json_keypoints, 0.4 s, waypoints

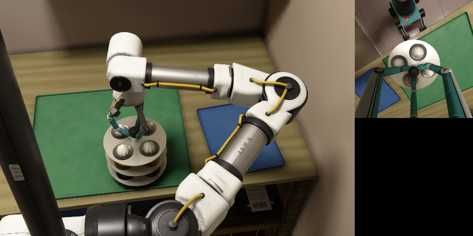R 458 -129 183, 0 0 -100, 83 56 0, 25, tips 0 -18 198, 17 7 199, -17 9 199. Base. Camera -328 -182 1164, 64 -6 -76, -8 -100 1
{"arm": {"points": [458.2, -128.5, 303.1, 439.4, -141.4, 183.2, 476.5, -116.4, 183.0], "thumb": [0.0, -18.2, 198.4], "index": [17.1, 7.2, 199.0], "middle": [-17.0, 9.4, 198.9]}, "base": [0.0, 0.0, 0.000]}

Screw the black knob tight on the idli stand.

{"arm": {"points": [459.9, -127.9, 303.9, 446.2, -120.8, 184.0, 472.9, -134.6, 183.9], "thumb": [0.0, -4.8, 194.2], "index": [-4.7, 2.2, 191.0], "middle": [1.3, -2.0, 191.9]}, "base": [0.1, -0.2, 0.000]}
